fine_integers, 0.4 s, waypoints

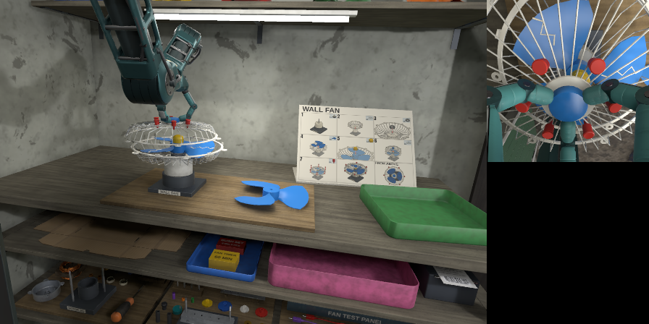R 341 401 219, 0 0 -100, 27 -96 0, 38, tips 0 -27 136, 23 14 136, -24 14 136. Base. Camera 15 -513 370, 52 81 -27, 85 -53 5
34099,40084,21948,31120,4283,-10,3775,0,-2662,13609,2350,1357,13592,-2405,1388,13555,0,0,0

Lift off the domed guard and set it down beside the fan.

22787,49601,23753,31145,4095,-22,2283,0,-1522,12938,719,396,12533,-771,427,12507,-2,0,2
